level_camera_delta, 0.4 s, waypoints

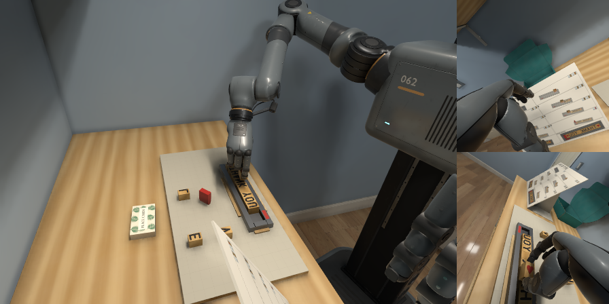R 57 437 602, 0 100 1, -11 1 -99, 13, tips 16 26 123, 25 66 125, 6 44 65, -13 41 57. L 191 169 139, 0 100 0, 86 0 51, 96, tips 17 13 122, 29 -106 123, 6 -107 125, -18 -107 121. Base. Camera 509, 2 53 85, 100 -4 0

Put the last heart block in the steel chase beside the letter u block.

R511499466499536501487t503510498i499490497m500501498r500500500 L500500500 B500500500
